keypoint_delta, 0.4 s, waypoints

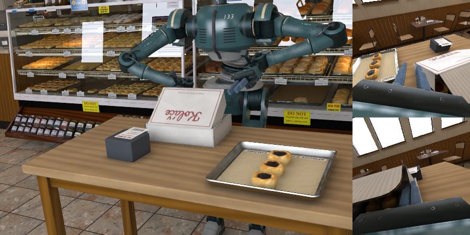R -82 436 1660, -45 6 -89, -89 5 46, 2. L 189 374 1503, -61 34 -71, -63 33 70, 24. Base. Camera 559, -2 29 96, 100 8 0

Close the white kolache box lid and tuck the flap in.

R500501500496504502504504498 L475457482506543531487533522 B500500500
